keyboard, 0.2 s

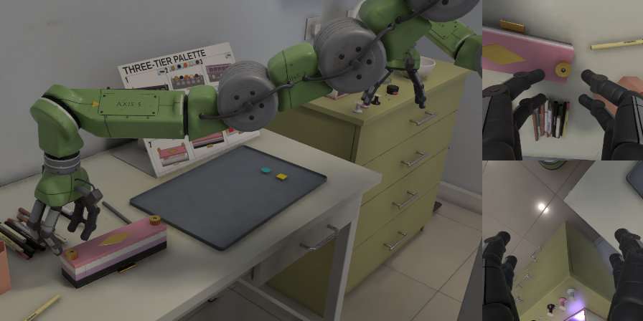R 441 491 1425, 0 100 0, -100 0 -2, 126, tips 18 -74 147, 18 74 147, -18 74 147, -18 -74 147. L -288 604 869, -6 100 4, -58 0 -81, 45, tips 19 30 147, 18 -30 147, -18 -30 146, -18 31 147. Base. Camera 695, 3 44 90, 100 -6 0

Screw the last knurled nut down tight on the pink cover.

L> d11 r29
